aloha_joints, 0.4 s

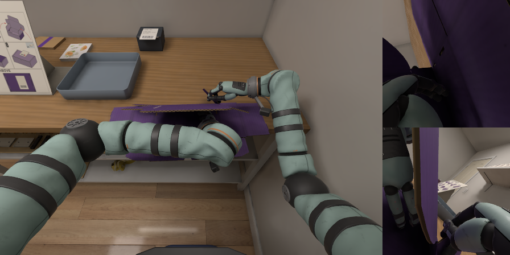R joints 52 14 7 79 105 -101 -26, 601 -78 886, 13 53 -84, 19 82 54, 0, tips 23 64 89, 15 58 104, 6 24 93. L joints 81 19 -73 102 63 -138 81, 521 -6 862, 45 67 -60, -80 60 7, 81, tips 13 10 103, 21 -84 105, 3 -89 106. Torso joints 173. Base. Head 0 40. Camera 188 -1 1281, 61 0 -79, 0 -100 0
[1.406, 0.328, -1.281, 1.788, 1.104, -2.404, 1.419, 1.00, 0.013, 0.010, 0.103, 0.021, -0.084, 0.105, 0.003, -0.089, 0.106, 0.906, 0.236, 0.128, 1.385, 1.836, -1.767, -0.451, 0.00, 0.023, 0.064, 0.089, 0.015, 0.058, 0.104, 0.006, 0.024, 0.093, 0.173, 0.000, 0.000, 0.000, 0.002, 0.699]

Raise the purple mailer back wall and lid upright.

[1.399, 0.332, -1.291, 1.777, 1.105, -2.362, 1.388, 1.00, 0.013, 0.010, 0.103, 0.022, -0.085, 0.105, 0.003, -0.089, 0.106, 0.912, 0.207, 0.122, 1.348, 1.799, -1.737, -0.492, 0.00, 0.017, 0.057, 0.094, 0.016, 0.061, 0.105, 0.004, 0.034, 0.101, 0.173, 0.000, 0.000, 0.000, 0.003, 0.699]
